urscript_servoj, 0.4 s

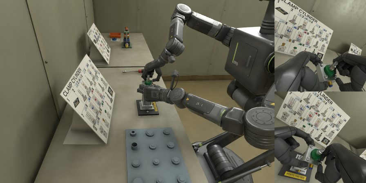R joints 115 21 -116 103 67 -70 100, 523 -59 149, 0 0 -100, 98 -20 0, 4, tips 16 33 105, 18 60 107, 7 43 70, -10 41 63, -22 40 57. L joints 73 41 -89 100 23 -11 129, 543 -10 146, 0 -94 -34, -100 0 0, 52, tips 15 -14 124, 23 -80 125, 6 -81 125, -10 -42 56, -22 -42 51. Torso joints 272. Base. Camera 682 778 614, -9 -85 -53, -100 9 2
servoj([1.9989, 0.3611, -2.0287, 1.7975, 1.1652, -1.2303, 1.7506]) # right
rq_move(245) # right
set_thumb([0.016, 0.033, 0.105]) # right
set_index([0.018, 0.060, 0.107]) # right
set_middle([0.007, 0.043, 0.070]) # right
set_ring([-0.010, 0.041, 0.063]) # right
set_little([-0.022, 0.040, 0.057]) # right
servoj([1.2777, 0.7201, -1.5532, 1.7383, 0.4019, -0.1835, 2.2595]) # left
rq_move(118) # left
set_thumb([0.015, -0.014, 0.124]) # left
set_index([0.023, -0.080, 0.125]) # left
set_middle([0.006, -0.081, 0.125]) # left
set_ring([-0.010, -0.042, 0.056]) # left
set_little([-0.022, -0.042, 0.051]) # left
set_torso([0.272])
set_base([0.000, 0.000, 0.0000])

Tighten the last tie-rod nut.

servoj([2.0516, 0.4386, -1.9839, 1.8109, 1.2239, -1.1934, 1.5628]) # right
rq_move(243) # right
set_thumb([0.017, 0.033, 0.106]) # right
set_index([0.018, 0.061, 0.108]) # right
set_middle([0.007, 0.043, 0.073]) # right
set_ring([-0.010, 0.041, 0.065]) # right
set_little([-0.022, 0.040, 0.058]) # right
servoj([1.2785, 0.7194, -1.5543, 1.7397, 0.4029, -0.1853, 2.2600]) # left
rq_move(157) # left
set_thumb([0.018, -0.050, 0.114]) # left
set_index([0.022, -0.061, 0.122]) # left
set_middle([0.006, -0.062, 0.120]) # left
set_ring([-0.010, -0.043, 0.056]) # left
set_little([-0.021, -0.041, 0.051]) # left
set_base([0.000, 0.000, 0.0003])
